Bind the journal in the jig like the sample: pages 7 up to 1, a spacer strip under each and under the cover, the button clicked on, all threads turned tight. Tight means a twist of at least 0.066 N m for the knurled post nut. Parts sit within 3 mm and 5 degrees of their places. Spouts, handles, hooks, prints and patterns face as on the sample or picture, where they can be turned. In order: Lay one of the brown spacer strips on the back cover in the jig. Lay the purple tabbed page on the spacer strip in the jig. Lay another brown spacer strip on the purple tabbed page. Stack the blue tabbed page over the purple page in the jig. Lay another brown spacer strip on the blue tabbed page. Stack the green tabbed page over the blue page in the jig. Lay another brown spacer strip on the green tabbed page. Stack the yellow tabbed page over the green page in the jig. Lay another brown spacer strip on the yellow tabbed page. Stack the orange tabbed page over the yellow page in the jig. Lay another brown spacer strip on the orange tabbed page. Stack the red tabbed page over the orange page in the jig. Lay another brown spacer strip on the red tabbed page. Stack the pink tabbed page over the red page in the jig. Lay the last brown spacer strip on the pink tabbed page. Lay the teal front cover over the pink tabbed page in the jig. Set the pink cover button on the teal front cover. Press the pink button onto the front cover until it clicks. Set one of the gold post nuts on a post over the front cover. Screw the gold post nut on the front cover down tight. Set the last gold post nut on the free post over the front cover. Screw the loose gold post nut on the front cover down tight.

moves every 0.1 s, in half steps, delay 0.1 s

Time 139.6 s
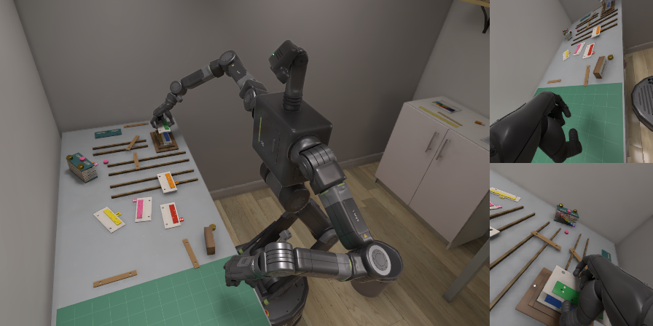C536 R406716615506599485407500463033t516514611i515580613m506544565r490543557l478541552e491631632 L510704387500600500589500455013t517473606i517433608m506457574r490460566l479461560e600682391

hold
hold
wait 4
R496498498
R496498498498500499500
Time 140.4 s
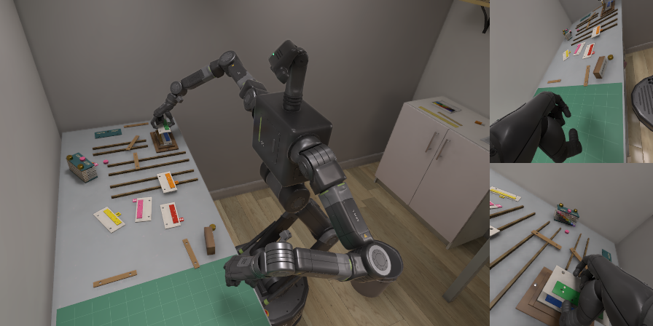C536 R406716615506599485407500463033t516514611i515580613m506544565r490543557l478541552e491631632 L510704387500600500589500455013t517473606i517433608m506457574r490460566l479461560e600682391

hold
R499502497
R499504497
R497506496
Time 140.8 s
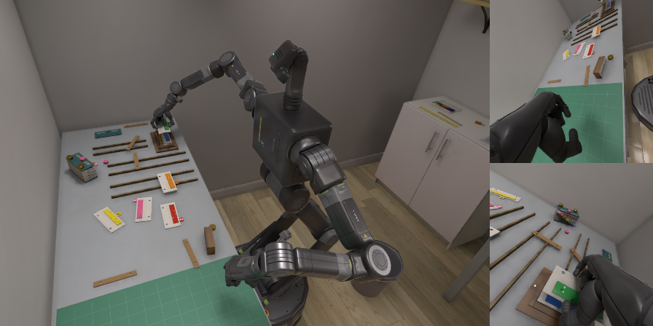C536 R406717615507598484407500463033t516514611i515580613m506544565r490543557l478541552e491632632 L510704387500600500589500455013t517473606i517433608m506457574r490460566l479461560e600682391

R495508497
hold
R499504497
R503502499
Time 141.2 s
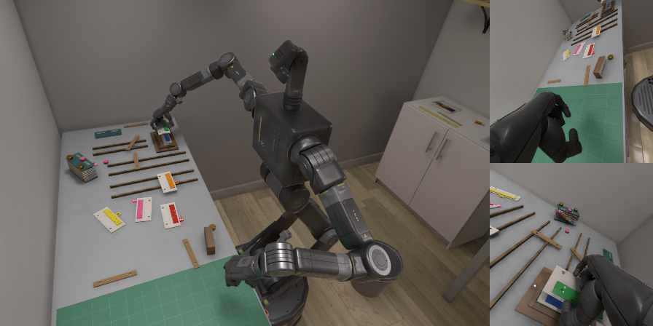C536 R405718614507598484407500463033t516514611i515580613m506544565r490543557l478541552e490633632 L510704387500600500589500455013t517473606i517433608m506457574r490460566l479461560e600682391

R504502500
R501500498t499503499i501496499
R497502496
hold
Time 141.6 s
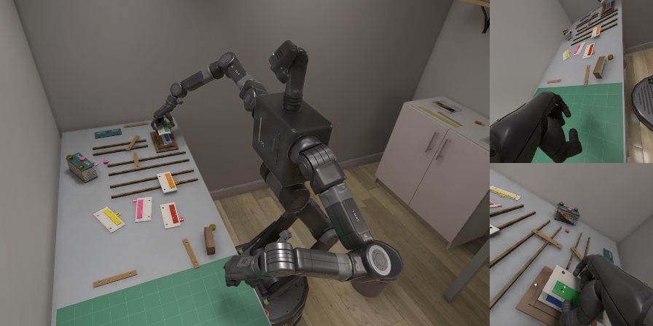C536 R406719615507598484407500463033t515514610i515580613m506544565r490543557l478541552e490633632 L510704387500600500589500455013t517473606i517433608m506457574r490460566l479461560e600682391

R498504499
hold
hold
hold
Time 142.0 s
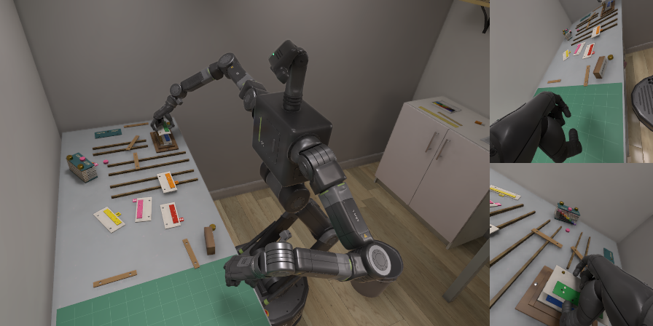C536 R406720615507598484407500463033t515514610i515580613m506544565r490543557l478541552e490634632 L510704387500600500589500455013t517473606i517433608m506457574r490460566l479461560e600682391

hold
R499500497498502499500
R498504499
R500510500
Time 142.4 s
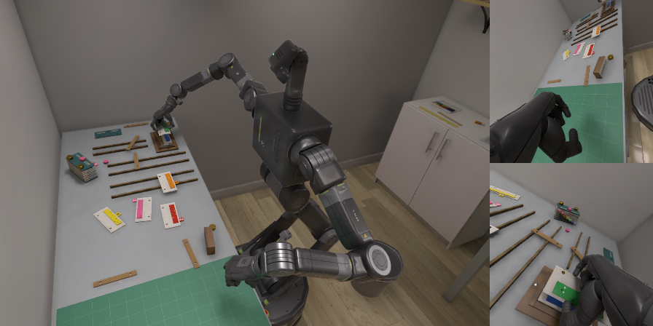C536 R406720615507598483407500464033t515514610i515580613m506544565r490543557l478541552e490634632 L510704387500600500589500455013t517473606i517433608m506457574r490460566l479461560e600682391

R500518500
R499526497
R499530497
R501530498
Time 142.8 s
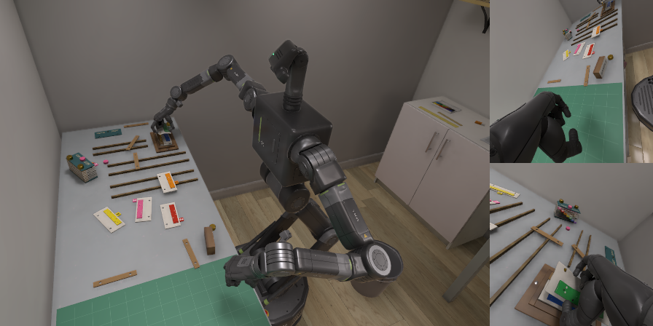C536 R406725615507598483407500464032t515515610i515579612m506544565r490543557l478541552e489637631 L510704387500600500589500455013t517473606i517433608m506457574r490460566l479461560e600682391

R499526497
R499522497
R498516499t501503500
R500510500t500502500i500498499
